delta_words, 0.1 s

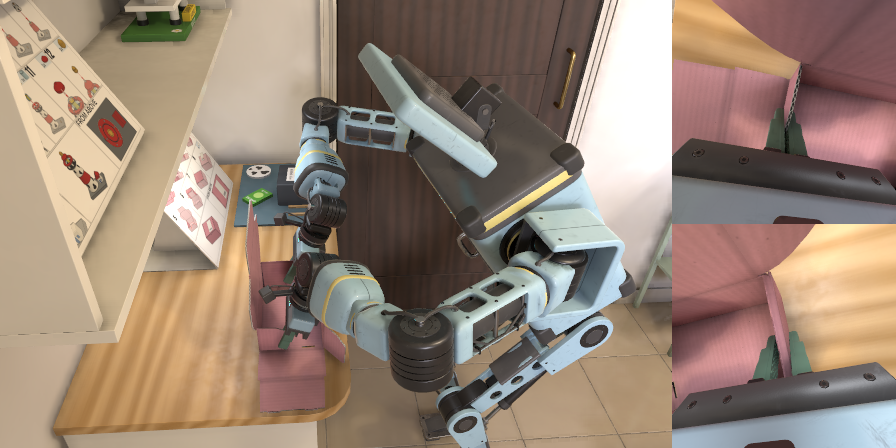R -115 880 1013, -45 89 -4, -7 1 100, 16. L -111 887 806, -38 93 -4, -6 2 100, 2. Base. Camera 915, 0 58 81, 100 0 0

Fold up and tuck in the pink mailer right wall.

R left 2 down 2 away 3 tipleft 3 close 8 L down 3 tipnear 1 tipright 1 close 2 B500500500
